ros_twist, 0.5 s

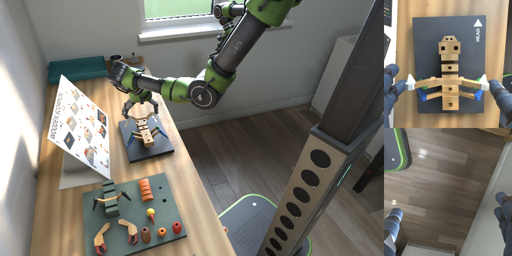R 646 -266 208, 0 0 -100, 100 0 0, 126, tips 0 -75 146, 12 74 147, -12 74 147. L 551 351 151, 22 -5 -97, -41 -91 -4, 118, tips 0 65 145, 12 -75 146, -12 -65 146. Base. Camera -266 764 851, 57 -49 -66, -63 -77 3

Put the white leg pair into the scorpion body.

right_twist: {linear: {x: 0.000, y: 0.001, z: 0.000}, angular: {x: 0.00, y: 0.00, z: 0.00}}
right_gripper: {position: 0.126}
right_thumb: {thumb_x: 0.000, thumb_y: 0.000, thumb_z: 0.000}
right_index: {index_x: 0.000, index_y: 0.000, index_z: 0.000}
right_middle: {middle_x: 0.000, middle_y: 0.000, middle_z: 0.000}
left_twist: {linear: {x: 0.000, y: 0.000, z: -0.053}, angular: {x: 0.01, y: 0.01, z: 0.01}}
left_gripper: {position: 0.103}
left_thumb: {thumb_x: 0.000, thumb_y: 0.000, thumb_z: 0.000}
left_index: {index_x: 0.000, index_y: 0.000, index_z: 0.000}
left_middle: {middle_x: 0.000, middle_y: 0.000, middle_z: 0.000}
cmd_vel: {linear: {x: 0.000, y: 0.000}, angular: {z: 0.000}}
